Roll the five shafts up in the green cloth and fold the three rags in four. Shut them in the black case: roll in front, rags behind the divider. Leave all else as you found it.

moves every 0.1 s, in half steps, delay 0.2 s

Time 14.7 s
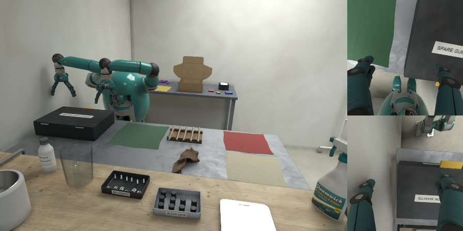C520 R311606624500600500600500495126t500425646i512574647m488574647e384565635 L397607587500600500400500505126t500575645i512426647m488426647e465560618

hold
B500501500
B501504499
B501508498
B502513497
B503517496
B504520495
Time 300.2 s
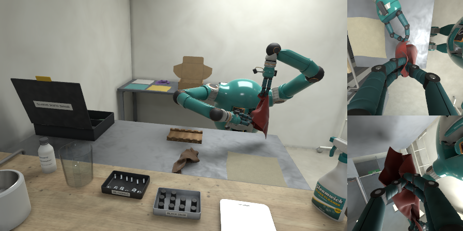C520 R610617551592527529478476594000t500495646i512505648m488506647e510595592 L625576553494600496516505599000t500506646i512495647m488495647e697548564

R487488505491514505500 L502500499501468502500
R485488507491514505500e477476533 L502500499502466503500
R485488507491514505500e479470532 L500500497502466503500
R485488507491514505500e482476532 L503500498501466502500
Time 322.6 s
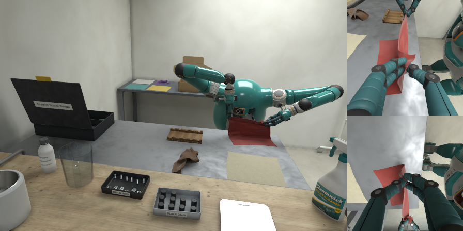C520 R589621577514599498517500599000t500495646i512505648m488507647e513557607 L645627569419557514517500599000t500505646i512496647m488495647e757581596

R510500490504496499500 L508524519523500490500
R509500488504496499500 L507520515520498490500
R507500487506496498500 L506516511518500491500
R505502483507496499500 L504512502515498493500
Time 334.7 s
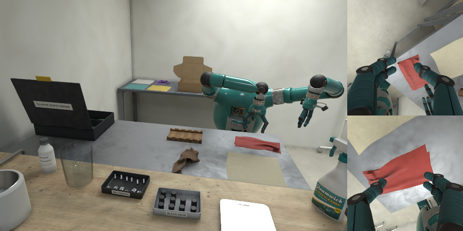C520 R618627544500600500418500557080t500451646i512548647m488547647e551564576 L673610527489599502431494428037t500528646i512473647m488473647e737572571

R515516506500486500500 L502500503503462498500
R512516506500486500500 L501500504503464498500
R511514504500486500500 L500500503505466496500
R511514504500488500500 L501500502503468498500
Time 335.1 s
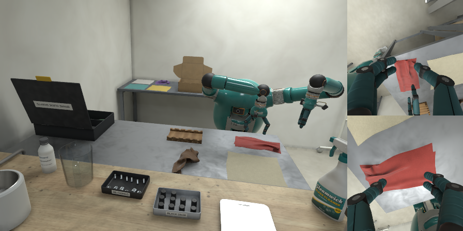C520 R621630545500600500412500548080t500451646i512548647m488547647e553566575 L674610528490600501454496411037t500528646i512473647m488473647e737572571

R511514504500490500500 L501500502503470498500
R509512505500490500500 L501500502503474498500e498488504
R508510504499492498500 L501500502502480499500
R504504502499496498500 L501498502499488498500
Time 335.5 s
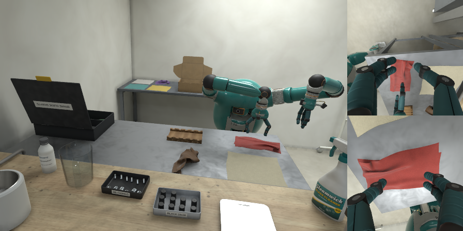C520 R623633546500600500408500540080t500451646i512548647m488547647e554568574 L674610529492600502476500403037t500528646i512473647m488473647e736571571

R500502500500498500500
L500500500
hold
R500502500
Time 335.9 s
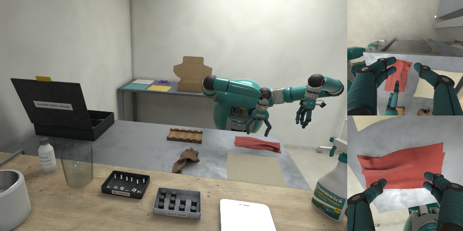C520 R624634547500600500407500537080t500451646i512548647m488547647e555568573 L674610529493600501483500401037t500528646i512473647m488473647e737570572

R503516500
R507534502500502500500
R508546501e509514493
R508550501500502500500
R506540501
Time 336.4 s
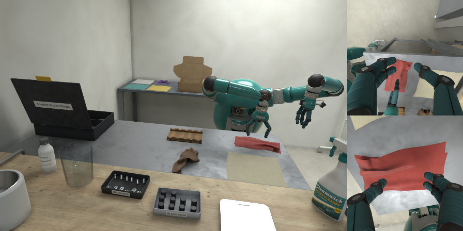C520 R625639547500600500407500538080t500451646i512548647m488547647e556571572 L674610529493600501483500401037t500528646i512473647m488473647e737570572

R501530502
R501520502
R501518502
R500512500
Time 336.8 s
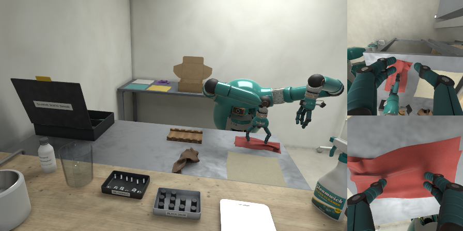C520 R626647547500600500408500538080t500451646i512548647m488547647e557574571 L674610529493600501483500401037t500528646i512473647m488473647e737570572

R500510500
hold
hold
Rt500505500i500496500m500496500
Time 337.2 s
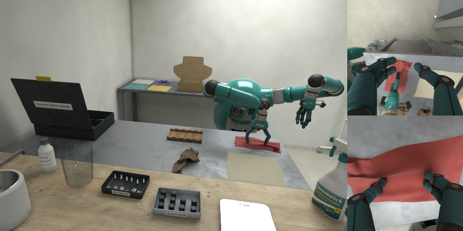C520 R626649547500600500408500538080t500451646i512548646m488548646e557575571 L674610529493600501483500401037t500528646i512473647m488473647e737570572

Rt500506500i500495500m500495500
Ri500495500m500495500
Ri500495500m500495500
Rt500504500i500495500m500495500
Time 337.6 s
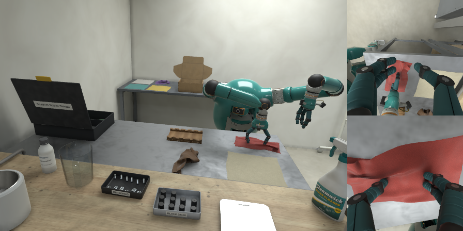C520 R626649547500600500408500538073t500455646i512546646m488545646e557575571 L674610529493600501483500401037t500528646i512473647m488473647e737570572

Rt500504500i500495500m500495500
Rt500504500i500495501m500495501
Rt500505500i500495501m500495501
Rt500505500i500495500m500495500
Rt500505500i500495500m500495500
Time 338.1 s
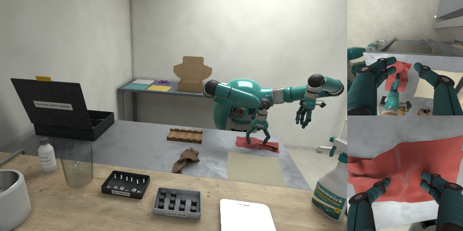C520 R626649547500600500408500538064t500460646i512540646m488540646e557575571 L674610529493600501483500401037t500528646i512473647m488473647e737570572

Rt500505500i500495500m500495500
Rt500505500i500495500m500495500
Rt500505500i500495500m500495500
Rt500505500i500495500m500495500
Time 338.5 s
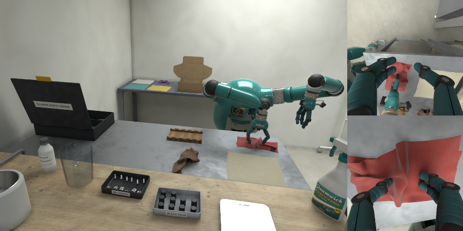C520 R626649547500600500408500538053t500465646i512536646m488535646e557575571 L674610529493600501483500401037t500528646i512473647m488473647e737570572

Rt500505500i500495500m500495500
Rt500505500i500495500m500495500
Rt500505500i500495500m500495500
Rt500505500i500495500m500495500
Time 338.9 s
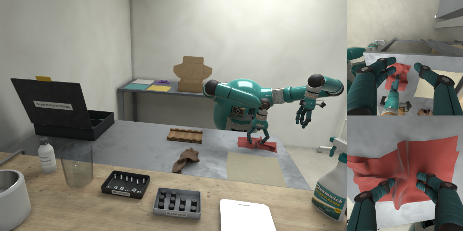C520 R626649547500600500408500538043t500471646i512531646m488530646e557575571 L674610529493600501483500401037t500528646i512473647m488473647e737570572

Rt500505500i500495500m500495500
Rt500505500i500496500m500496500
Rt500505500i500496500m500496500
Rt500505500i500496500m500496500
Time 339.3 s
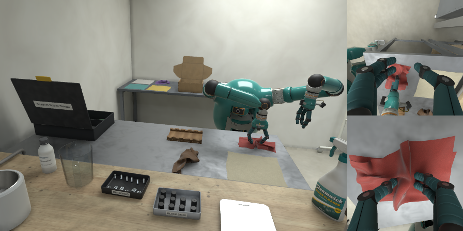C520 R626649547500600500408500538031t500477646i512525646m488525646e557575571 L674610529493600501483500401037t500528646i512473647m488473647e737570572

Rt500505500i500496500m500496500
Rt500505500i500496500m500496500
Rt500505500i500496500m500496500
Rt500505500i500496500m500496500
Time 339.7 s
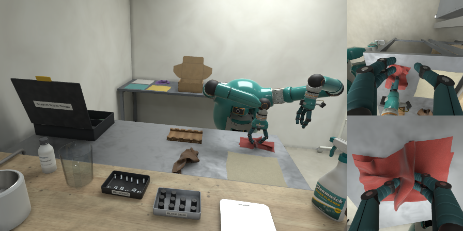C520 R626649547500600500408500538021t500483645i512521646m488520646e557575571 L674610529493600501483500401037t500528646i512473647m488473647e737570572

Rt500504500i500496500m500496500
Rt500504500i500496500m500496500
Rt500504500i500496500m500496500
Rt500504501i500496501m500496501
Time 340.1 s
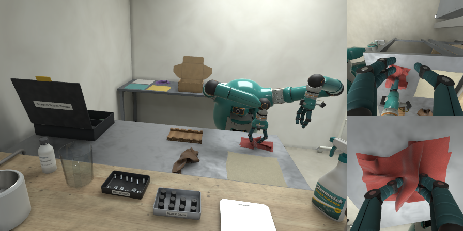C520 R626649547500600500408500538011t500488645i512516646m488516646e557575571 L674610529493600501483500401037t500528646i512473647m488473647e737570572

Rt500504501i500496501m500496501
Rt500505500i500495500m500496500
Rt500506499i500494499m500494499
Rt500502499i500493499m500494499
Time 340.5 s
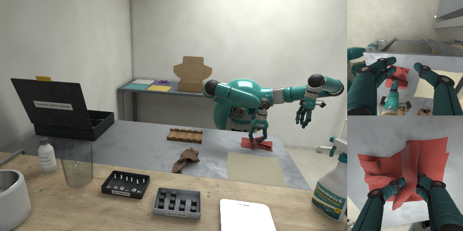C520 R626649547500600500408500538004t500492646i512514647m488512647e557574571 L674610529493600501483500401037t500528646i512473647m488473647e737570572

Rm500494500
Ri500493499m500494499
Ri500498499m500493499
Rt500505498i500497499m500497499
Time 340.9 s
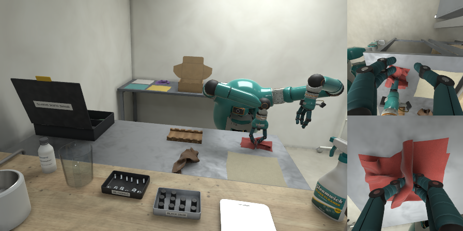C520 R626649547500600500408500538001t500491647i512510647m488509648e557574571 L674610529493600501483500401037t500528646i512473647m488473647e737570572

Rt500509496i500494497m500494497
Rt500511495i500492497m500493496
Rm500493497
hold
